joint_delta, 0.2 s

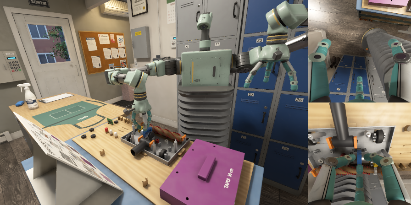R joints 84 61 -84 120 -129 112 -11, 415 -303 94, 0 0 -100, -84 -54 0, 25, tips 0 -20 146, 18 10 146, -19 11 147. L joints 127 52 -97 127 -97 115 -41, 344 224 287, 0 0 -100, 21 -98 0, 142, tips 0 82 147, 71 -41 147, -71 -41 147. Torso joints 369. Base. Camera 1006 -72 445, -91 -25 -34, -24 97 -7

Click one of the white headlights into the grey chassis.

R509539513483507519537499t500500500i500500500m500500500 L500500501501500500501500 B500500500
